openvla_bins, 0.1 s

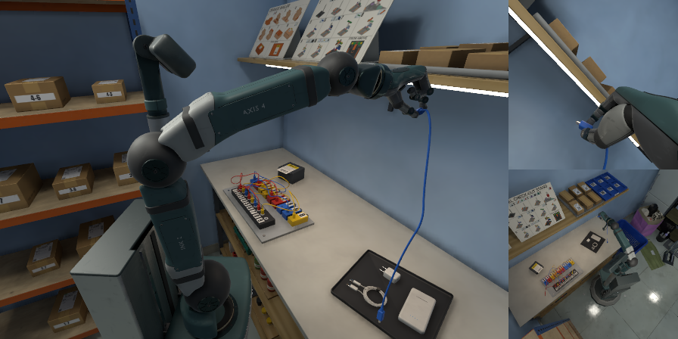R 363 -135 551, 66 60 44, 70 -70 -10, 2, tips 16 34 124, 16 57 125, 6 45 63. Base. Camera 742, -3 -89 -45

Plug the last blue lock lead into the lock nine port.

122 122 145 123 117 122 0 128 128 128 128 128 128 128 128 128 128 128 128
